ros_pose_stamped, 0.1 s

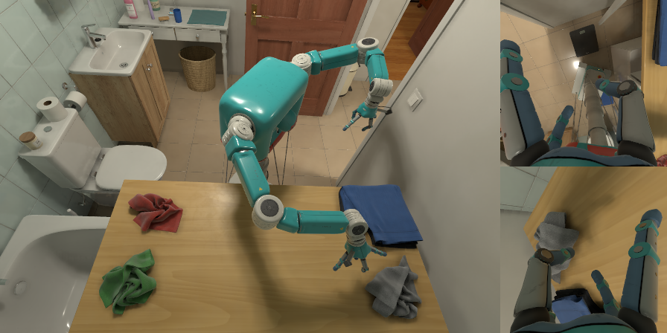R 655 -363 951, 51 -15 -85, -54 71 -45, 40, tips 0 -27 123, 93 0 112, 0 26 123, -94 0 110. L 417 210 1060, 0 0 -100, 87 -49 0, 50, tips 0 32 123, 96 0 108, 0 -32 123, -96 0 108. Base. Camera 393 -787 1881, -28 50 -82, 84 54 4
right_pose: {position: {x: 0.6550, y: -0.3633, z: 0.9512}, orientation: {x: -0.342, y: 0.898, z: -0.169, w: 0.220}}
right_gripper: {position: 0.0396}
right_thumb: {thumb_x: 0.0000, thumb_y: -0.0266, thumb_z: 0.1234}
right_index: {index_x: 0.0927, index_y: 0.0000, index_z: 0.1116}
right_middle: {middle_x: 0.0000, middle_y: 0.0264, middle_z: 0.1229}
right_ring: {ring_x: -0.0941, ring_y: 0.0000, ring_z: 0.1105}
left_pose: {position: {x: 0.4168, y: 0.2105, z: 1.0602}, orientation: {x: -0.863, y: -0.505, z: -0.002, w: 0.000}}
left_gripper: {position: 0.0501}
left_thumb: {thumb_x: 0.0000, thumb_y: 0.0317, thumb_z: 0.1233}
left_index: {index_x: 0.0959, index_y: 0.0000, index_z: 0.1083}
left_middle: {middle_x: 0.0000, middle_y: -0.0318, middle_z: 0.1231}
left_ring: {ring_x: -0.0960, ring_y: 0.0000, ring_z: 0.1084}
base: {forward: 0.0000, left: 0.0000, turn_left: 0.000}

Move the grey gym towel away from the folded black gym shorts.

right_pose: {position: {x: 0.6554, y: -0.3633, z: 0.9480}, orientation: {x: -0.407, y: 0.868, z: -0.185, w: 0.214}}
right_gripper: {position: 0.0395}
right_thumb: {thumb_x: 0.0000, thumb_y: -0.0261, thumb_z: 0.1234}
right_index: {index_x: 0.0956, index_y: 0.0000, index_z: 0.1089}
right_middle: {middle_x: 0.0000, middle_y: 0.0267, middle_z: 0.1230}
right_ring: {ring_x: -0.0968, ring_y: 0.0000, ring_z: 0.1078}
left_pose: {position: {x: 0.4169, y: 0.2105, z: 1.0602}, orientation: {x: -0.863, y: -0.505, z: -0.002, w: 0.000}}
left_thumb: {thumb_x: 0.0000, thumb_y: 0.0318, thumb_z: 0.1235}
left_index: {index_x: 0.0961, index_y: 0.0000, index_z: 0.1086}
left_middle: {middle_x: 0.0000, middle_y: -0.0322, middle_z: 0.1230}
left_ring: {ring_x: -0.0960, ring_y: 0.0000, ring_z: 0.1083}
